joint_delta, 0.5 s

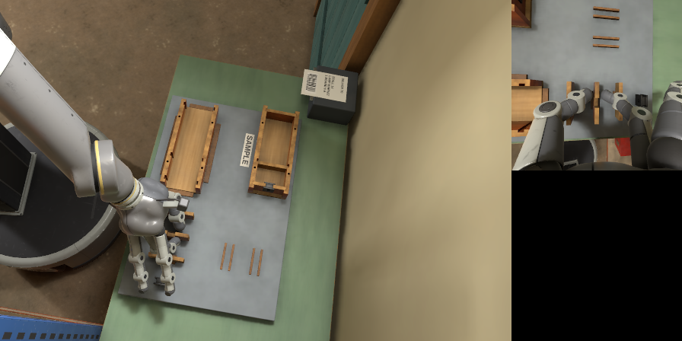R joints 29 29 -4 116 32 14 29, 578 -300 63, 41 -15 -90, -17 -98 8, 14, tips 0 -20 175, 30 122 159, 0 18 178, -30 125 157. Torso joints 726. Base. Camera 672 -510 969, 8 37 -93, 100 2 9

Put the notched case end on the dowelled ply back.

R509506510501508490495489t500504500i500502498m500495500r500499500 B500500500
